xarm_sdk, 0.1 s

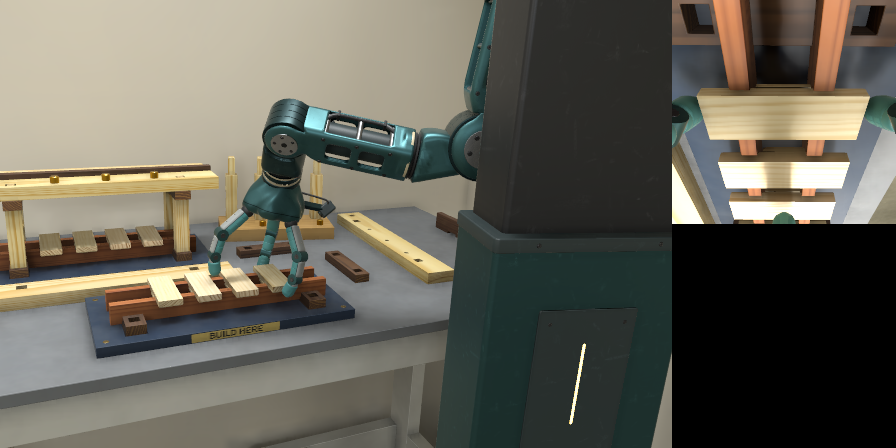R 197 334 62, -7 25 -97, -96 24 13, 115, tips 0 -66 152, 57 33 152, -56 32 153. Base. Camera -749 392 425, 94 -18 -28, -18 -98 5
arm.set_servo_cartesian([196.6, 333.6, 62.0, 172.4, 12.9, -105.6])
arm.set_gripper_position(660)
arm.move_thumb(0.0, -66.1, 152.4)
arm.move_index(57.2, 33.0, 152.4)
arm.move_middle(-56.3, 32.5, 152.8)
base.move(0.0, 0.0, 0.0)

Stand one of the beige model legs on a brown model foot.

arm.set_servo_cartesian([196.6, 333.7, 71.9, 172.4, 12.9, -105.6])
arm.move_thumb(0.0, -66.4, 152.4)
arm.move_index(56.8, 32.5, 152.7)
arm.move_middle(-56.7, 32.6, 152.9)
base.move(-0.1, 0.0, 0.0)
